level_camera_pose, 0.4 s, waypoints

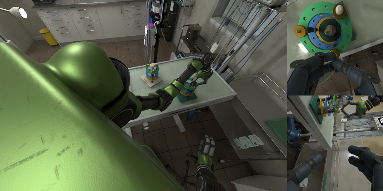R 340 614 104, 46 17 87, 8 -99 15, 49, tips 0 -34 145, 12 33 146, -12 33 146. L 403 615 504, -3 100 1, 97 3 -24, 0, tips 0 3 139, 12 -7 142, -12 -7 143. Base. Head 52 57. Camera 812, 0 84 55, 100 0 0
R585654276546517587508401515049t500500500i500500500m500500500 L601654376497600501597503476000t500500500i500500500m500500500 B500500500 E500500

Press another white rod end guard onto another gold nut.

L601656376497600501597503476017t500514507i500491504m500490504
